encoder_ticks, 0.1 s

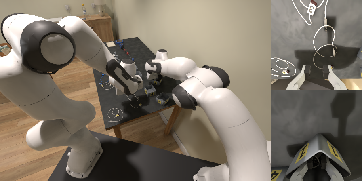R joints 49 58 -28 71 28 58 -14, 710 16 31, 0 0 -100, 52 -85 0, 17. L joints -54 2 76 153 -4 27 -119, 449 195 77, 0 0 -100, 58 -82 0, 26. Camera -87 19 714, 66 16 -73, 24 -97 0
2605,2703,1729,2859,2368,2706,1883,17,1433,2069,2917,3783,2003,2353,694,26

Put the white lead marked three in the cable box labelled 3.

2603,2700,1733,2860,2363,2706,1863,17,1433,2069,2917,3783,2004,2353,694,26
